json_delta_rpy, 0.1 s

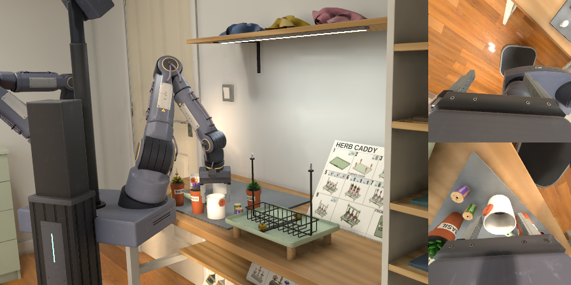R 263 -323 78, 19 8 -98, -38 92 0, 79. L 222 270 288, 0 0 -100, 0 -100 0, 110. Base. Camera -1239 -980 564, 90 39 -17, 39 -92 -4

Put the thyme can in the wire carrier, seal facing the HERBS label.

{"right": {"grip": 0.68}}
